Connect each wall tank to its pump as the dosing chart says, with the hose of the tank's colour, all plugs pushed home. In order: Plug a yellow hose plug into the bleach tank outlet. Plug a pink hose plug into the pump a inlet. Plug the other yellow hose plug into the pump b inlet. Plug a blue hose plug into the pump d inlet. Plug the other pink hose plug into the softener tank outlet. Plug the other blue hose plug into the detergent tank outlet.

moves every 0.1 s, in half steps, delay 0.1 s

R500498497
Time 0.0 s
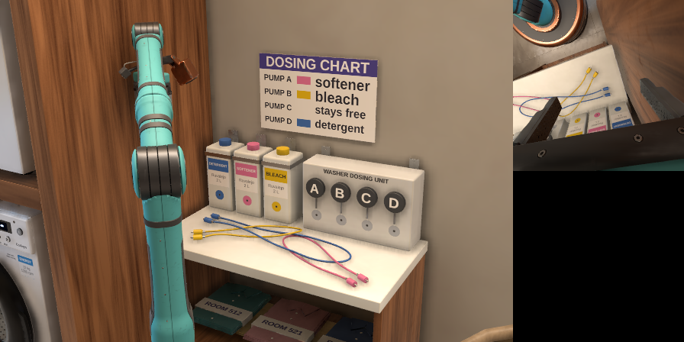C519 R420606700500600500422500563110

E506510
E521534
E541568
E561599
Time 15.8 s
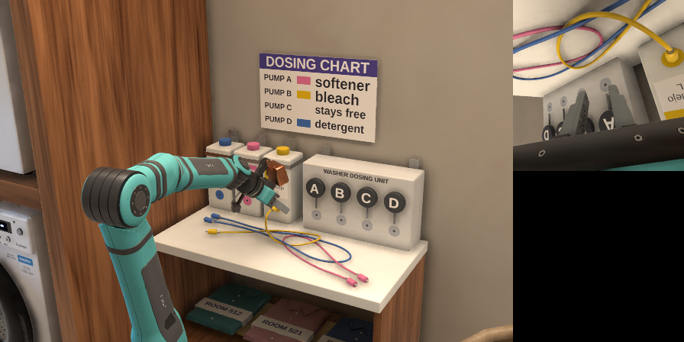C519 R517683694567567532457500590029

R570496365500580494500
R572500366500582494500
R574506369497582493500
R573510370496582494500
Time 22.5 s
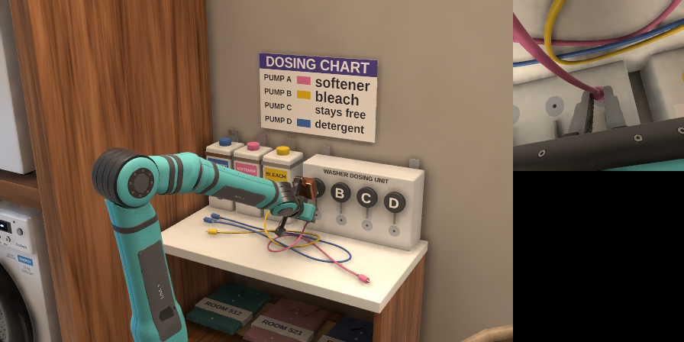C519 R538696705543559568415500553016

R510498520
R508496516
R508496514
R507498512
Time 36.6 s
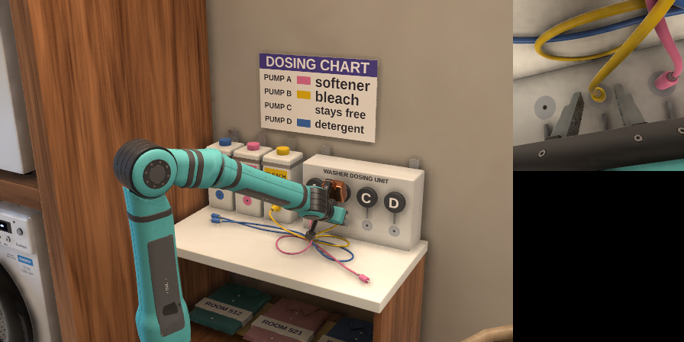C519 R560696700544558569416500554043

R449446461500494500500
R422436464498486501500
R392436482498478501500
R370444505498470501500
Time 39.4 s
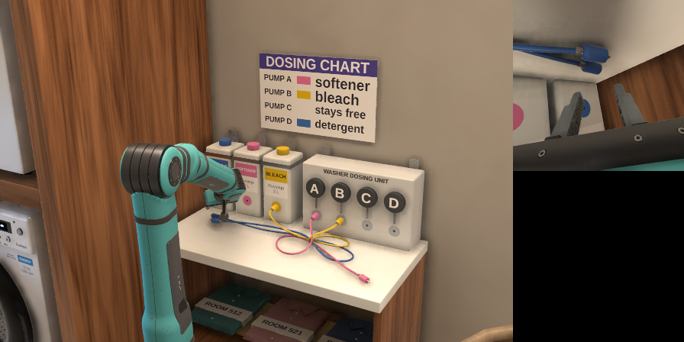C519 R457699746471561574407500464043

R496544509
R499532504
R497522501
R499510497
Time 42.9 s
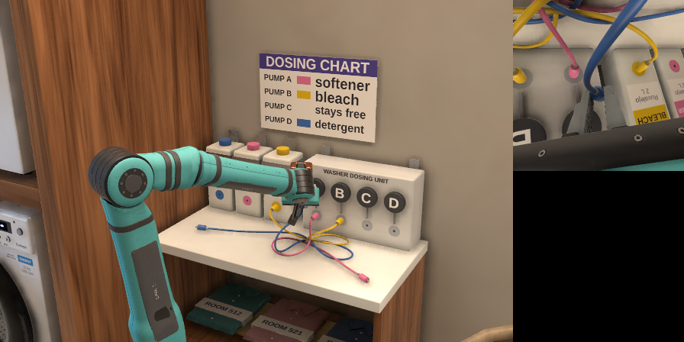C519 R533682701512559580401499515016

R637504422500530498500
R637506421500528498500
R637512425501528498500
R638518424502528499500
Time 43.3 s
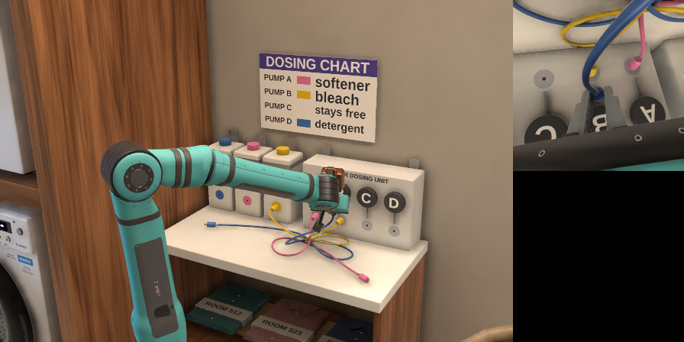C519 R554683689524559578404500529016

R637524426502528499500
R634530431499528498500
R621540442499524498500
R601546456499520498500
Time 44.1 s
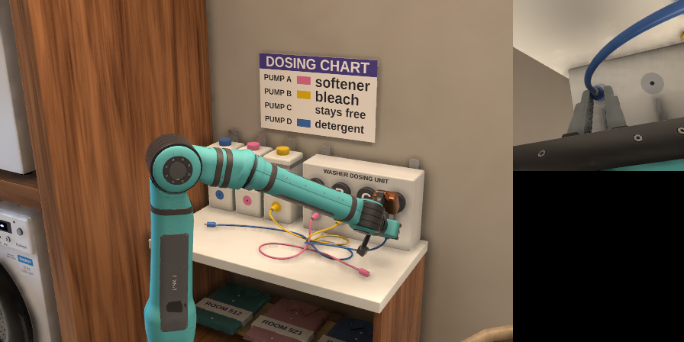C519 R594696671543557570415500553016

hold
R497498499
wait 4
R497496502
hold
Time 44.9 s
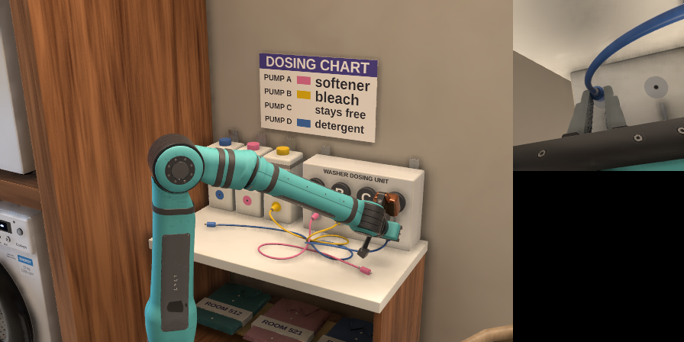C519 R594697671544558569415500553016

hold
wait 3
R502496506500502500500
R505496511
R508496516500502500500
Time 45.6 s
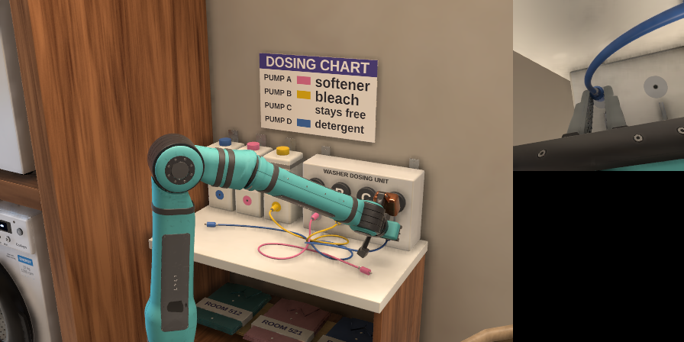C519 R594697671544558569416500554016

R509496518
R508496516
R507496515
R506496513
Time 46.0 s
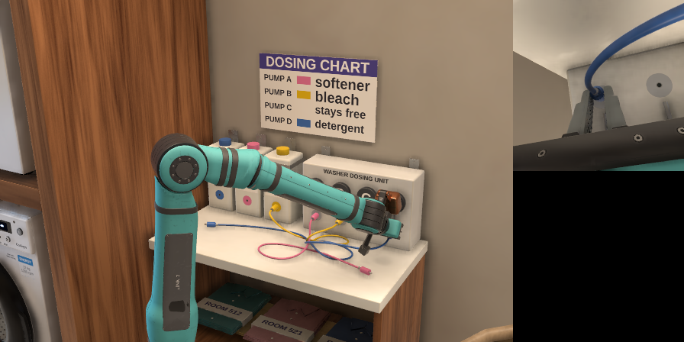C519 R596697674544558568416500554016

R506496513
R507496515
R510498520
R514498525
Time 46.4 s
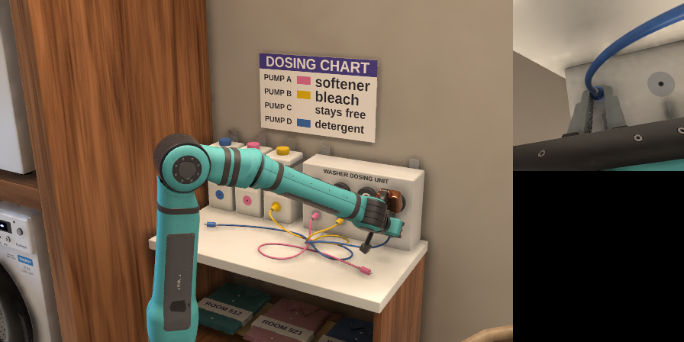C519 R597696676544559568416500554016

R516498528503502498500
R515498526
R513498520
R508498512
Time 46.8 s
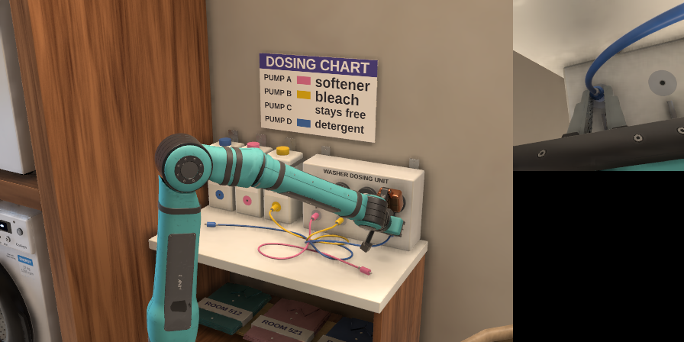C519 R597696677544560568416500555016

R501498502
R499498498
R496498498
R496498498
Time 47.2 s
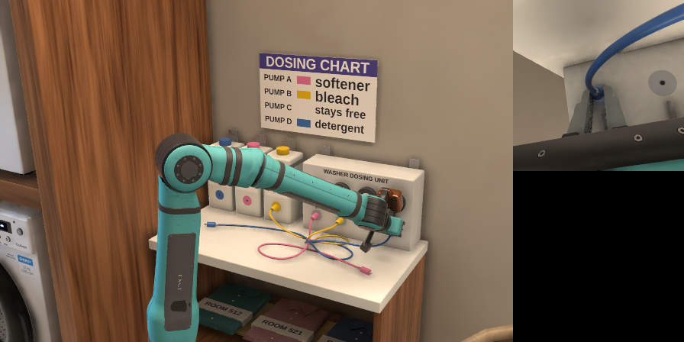C519 R597696677544559568416500555016

hold
hold
R496498498500500500518
hold
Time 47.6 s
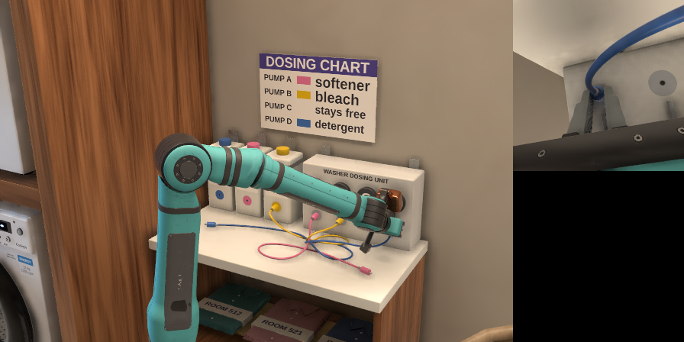C519 R597696677545558568416500555016

hold
R497496499
hold
hold
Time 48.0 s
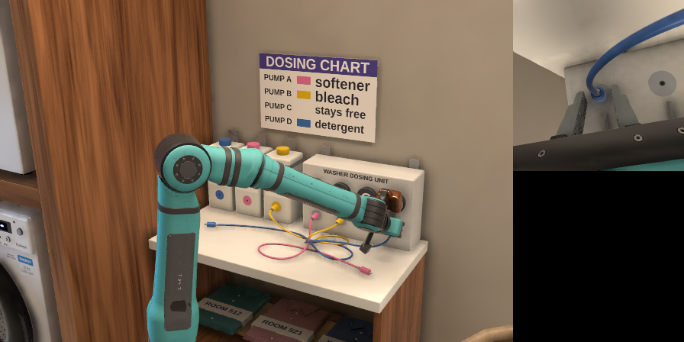C519 R597696676545558568416499555034

R487486484502506499500
R475474466500516500500
R460466447500534500500
R454466442498548501500
R457476450498550501500
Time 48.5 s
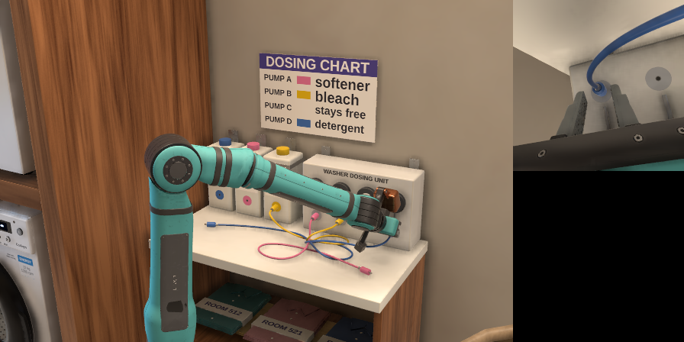C519 R594693671550558564422499562034

R467484459497544500500
R474490469497538500500
R480492474498532499500
R482492480500528500500
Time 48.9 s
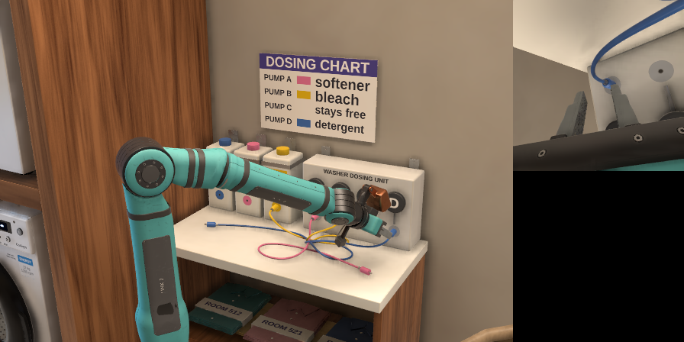C519 R588691664564559549440500580034

R485494483500524500500
R485496482500522500500
R484498483500522500500
R485498481499524502500
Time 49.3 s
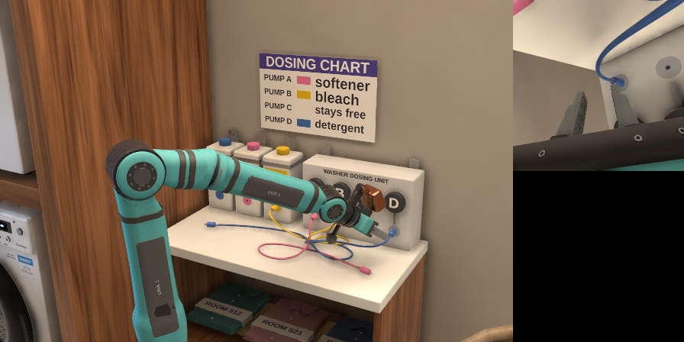C519 R585690660572559536455500590034

R484496482499526502500
R484496480499528502500
R481496476500534500500
R478498470500544500500
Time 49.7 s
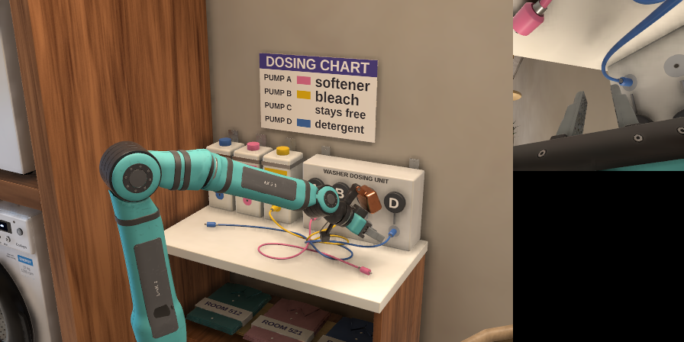C519 R583690658576560526467500595034

R474500466500552500500
R467504459500562502500
R459510453500576502500
R455516449500582502500
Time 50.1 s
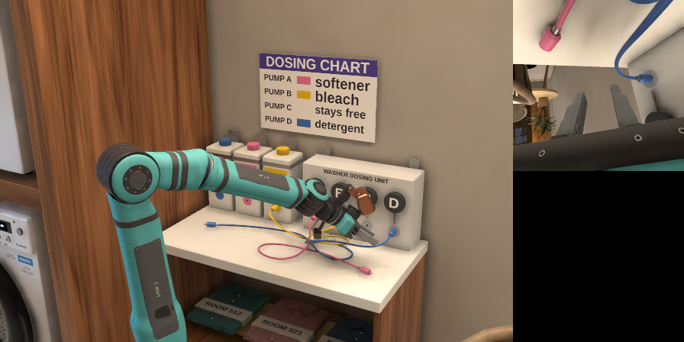C519 R579690653579560505494500600034

R457524454500580502500
R466530463500564502500
R476534475501544502500
R484528485499526503500
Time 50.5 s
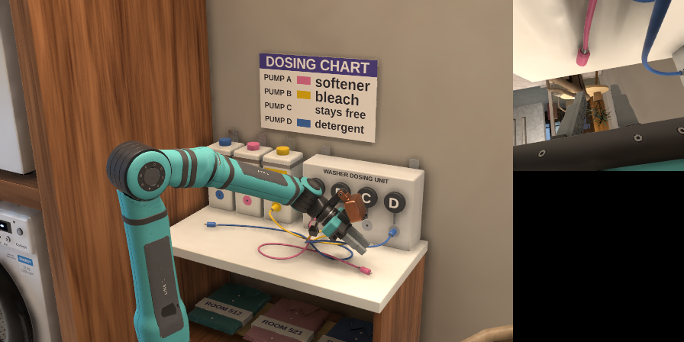C519 R571694644571561466543499590034

R492516493
hold
hold
hold
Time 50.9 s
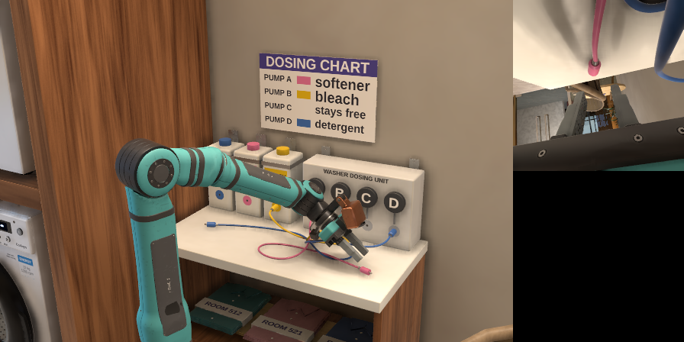C519 R569698642567562458553500585034

R504518495501500502500
R509536492502500503500
R511548491
R507546493
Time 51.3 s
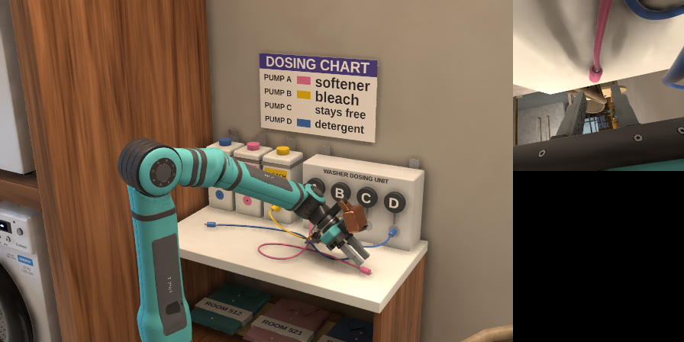C519 R570701642566563459553500585034

R504536495501498502500
R501522497
R499510498
R497502499502500499466
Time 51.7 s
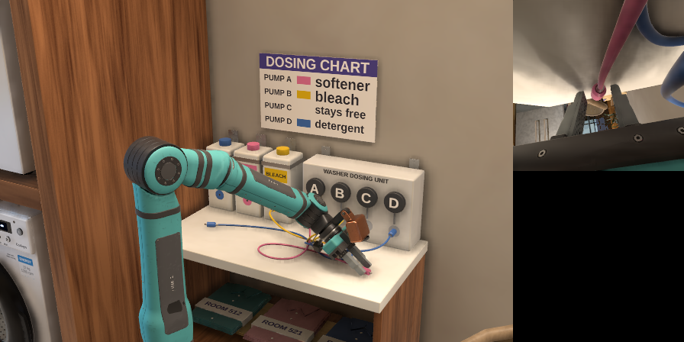C519 R571708641565564460553500585034

hold
hold
hold
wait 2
R493476504500498500500
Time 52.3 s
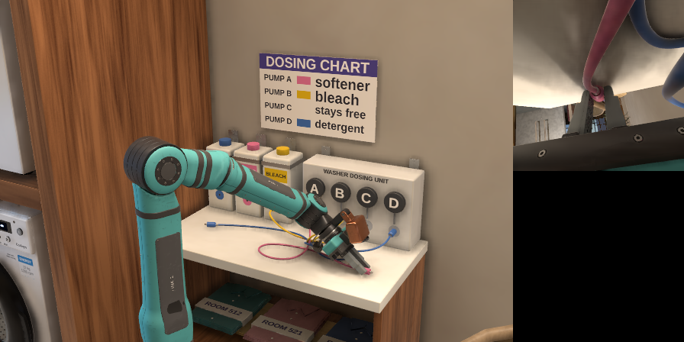C519 R571709641566564460553499585016

R486454511500494500500
R463430532502484499500
R441422554502474499500
R417424580500462500500
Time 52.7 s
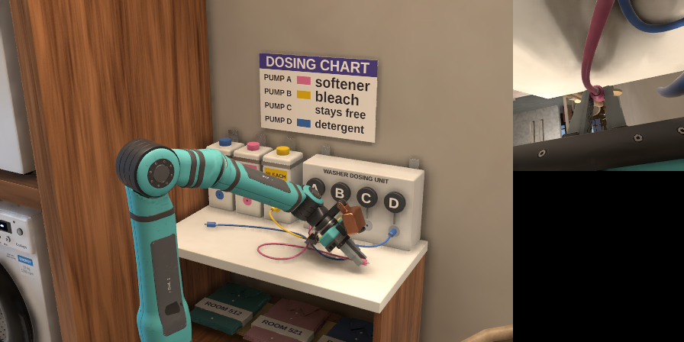C519 R568701644568564464548499588016

R401434596500454500500
R392446607500448500500
R388456610500446500500
R387466611500444500500
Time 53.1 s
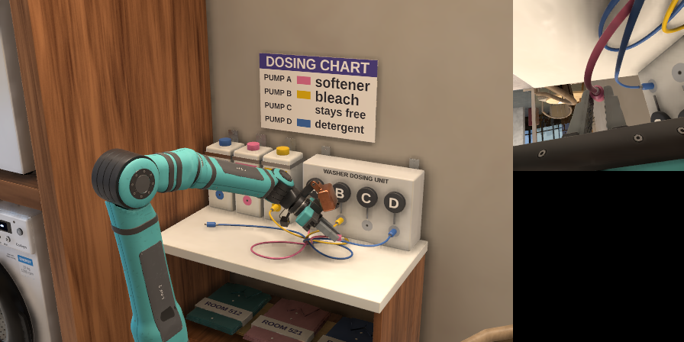C519 R551689661575563483522500598016

R387472614502444500500
R387480616502444500500
R386484616502444502500
R386490616502444502500
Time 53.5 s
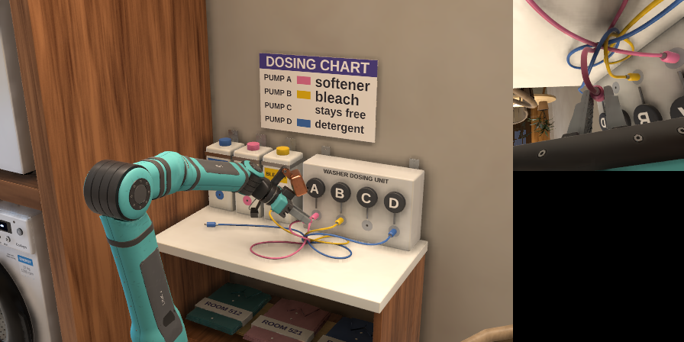C519 R531685681577563509489500599016

R387492616502444502500
R387496617502444500500
R389500619500444500500
R390506620500444500500
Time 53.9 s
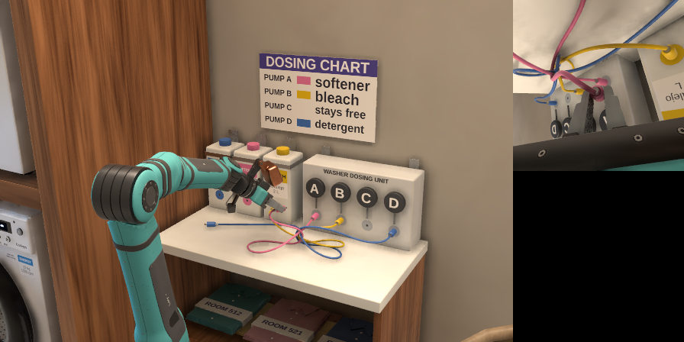C519 R514683699572563531461500592016

R390512621501444503500
R392518623502446501500
R396526622502448501500
R410536610501452501500
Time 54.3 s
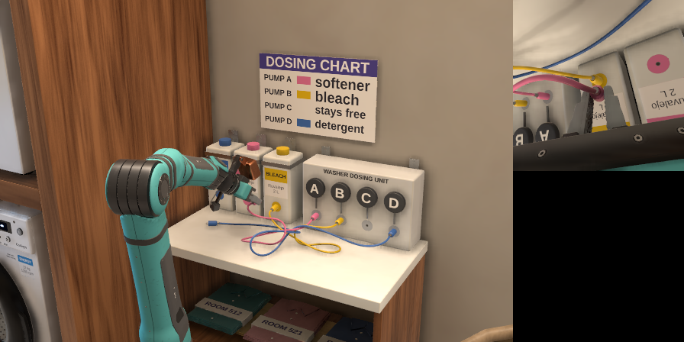C519 R495685721558563552433501574016

R429542594501460501500
R453544566501472502500
R473542544501482502500
R490528521
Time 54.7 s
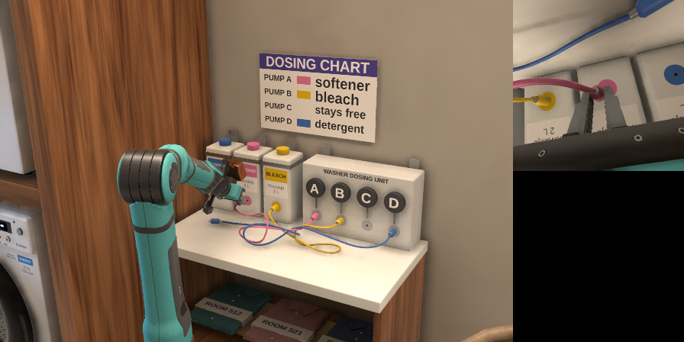C519 R481693739542563565416501554016

hold
hold
hold
R500498500
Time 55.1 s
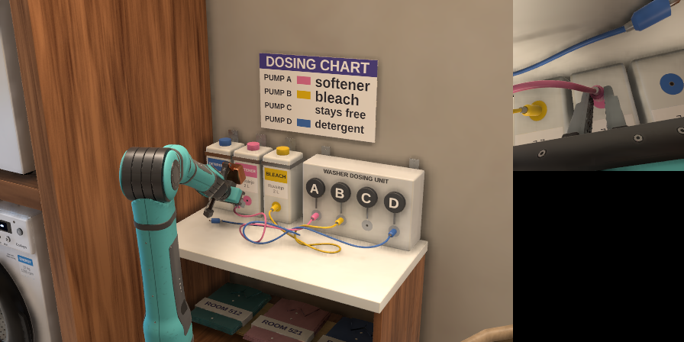C519 R480696741540563567414500552016

hold
hold
R502498499
hold
hold
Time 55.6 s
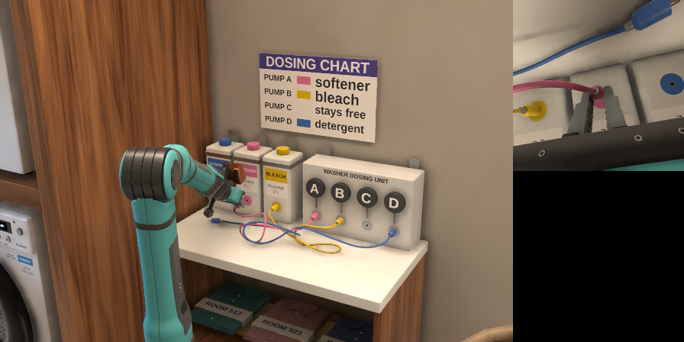C519 R480696741540563567415500552016

hold
R504498507
R510498517
R514498522
R514498519
